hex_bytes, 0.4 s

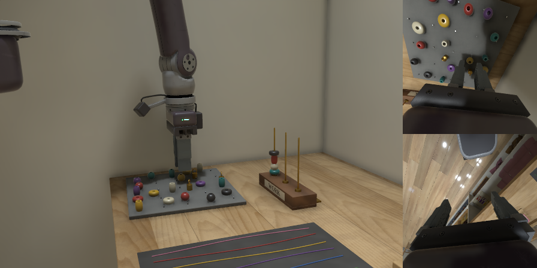R -232 69 128, 0 100 0, 49 0 87, 94. L -52 241 802, -1 100 0, -27 0 96, 26. Base. Camera 291, -1 21 98, 100 4 0

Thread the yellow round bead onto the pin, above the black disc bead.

800800800800800800000800805908800800800B9E800800800
